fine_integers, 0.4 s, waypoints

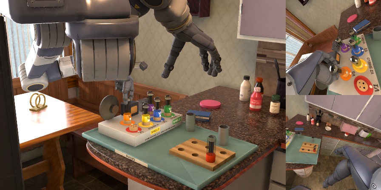R 324 -124 413, 3 27 -96, 100 -4 2, 96, tips 15 -12 123, 21 106 124, 4 106 125, -13 107 122, -28 104 102. L 418 448 159, 0 2 -100, -62 -78 -1, 27, tips 16 -26 124, 26 -67 125, 5 -68 125, -10 -42 56, -21 -42 51. Base. Camera -134 -797 603, 43 85 -30, 89 -45 0
32421,-12354,41329,-21227,-20499,-3038,9600,1494,-1207,12305,2111,10566,12424,395,10633,12532,-1255,10669,12162,-2816,10436,10223,41808,44824,15903,-29541,10260,100,2663,1585,-2591,12422,2559,-6743,12539,455,-6767,12487,-972,-4249,5618,-2145,-4200,5130,0,0,0

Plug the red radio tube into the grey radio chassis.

32426,-12372,41316,-21228,-20504,-3033,9600,1492,-1200,12307,2113,10562,12425,393,10631,12533,-1256,10666,12164,-2816,10434,10224,41806,44797,15894,-29543,10266,99,4297,1484,-1719,12417,2444,-7528,12530,569,-7495,12486,-970,-4242,6178,-2046,-3953,5769,12,-4,-4
